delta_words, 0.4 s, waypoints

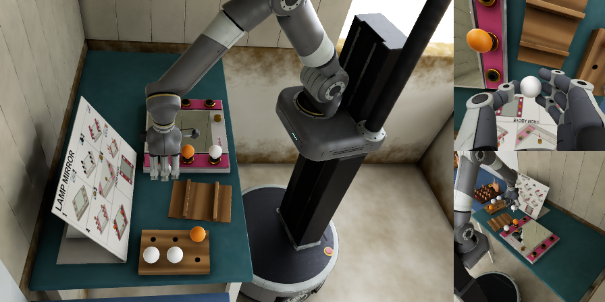R -90 957 800, 1 100 0, 13 0 -99, 40, tips 0 -30 176, 30 25 177, 0 33 178, -30 24 177. Base. Camera 1923, 8 73 68, 99 -11 0

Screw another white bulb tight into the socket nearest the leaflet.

R left 17 up 5 away 59 ccw 44 close 15t500506498i500499500m500491498r500499500 B500500500
